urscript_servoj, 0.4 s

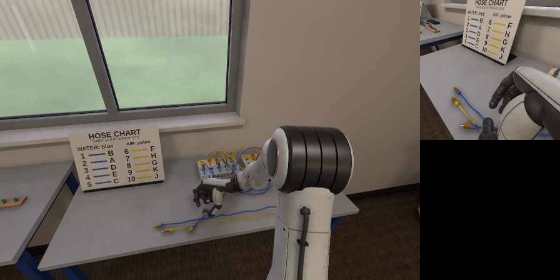R joints 15 23 120 50 62 -99, 533 87 80, -28 49 -83, 88 48 -1, 10, tips 24 44 155, 25 89 156, 9 62 106, -14 57 94, -30 56 84. Torso joints 469. Base. Camera 28 140 774, 82 -15 -56, -18 -98 0
servoj([0.2641, 0.3962, 2.0979, 0.8797, 1.0809, -1.7316])
rq_move(236)
set_thumb([0.024, 0.044, 0.155])
set_index([0.025, 0.089, 0.156])
set_middle([0.009, 0.062, 0.106])
set_ring([-0.014, 0.057, 0.094])
set_little([-0.030, 0.056, 0.084])
set_torso([0.469])
set_base([0.000, 0.000, 0.0000])

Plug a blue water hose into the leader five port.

servoj([0.2335, 0.4402, 2.0960, 0.8924, 1.0655, -1.8194])
set_middle([0.008, 0.062, 0.106])
set_little([-0.030, 0.055, 0.084])
set_base([0.000, 0.000, -0.0002])
